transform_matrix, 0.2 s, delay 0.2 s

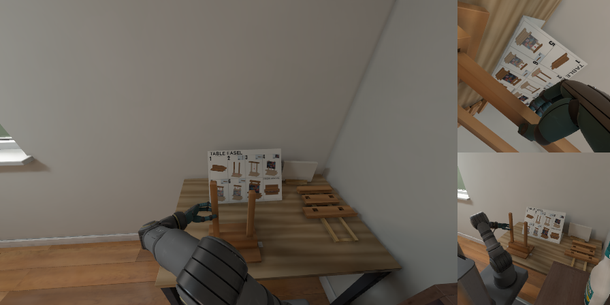R 402 190 204, 0 -99 -14, 99 2 -14, 14, tips 13 26 104, 18 53 105, 3 53 105. Base. Camera 29 155 714, 84 -5 -53, -5 -100 0
matrix: -0.139 0.990 0.000 0.402 0.134 0.019 -0.991 0.190 -0.981 -0.138 -0.136 0.204; gripper: 0.014; thumb: 0.013 0.026 0.104; index: 0.018 0.053 0.105; middle: 0.003 0.053 0.105
base: 0.000 0.000 0.000

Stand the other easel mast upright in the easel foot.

matrix: -0.139 0.990 0.000 0.400 0.135 0.019 -0.991 0.190 -0.981 -0.138 -0.137 0.192; gripper: 0.000; thumb: 0.013 0.034 0.102; index: 0.017 0.047 0.103; middle: 0.003 0.050 0.104
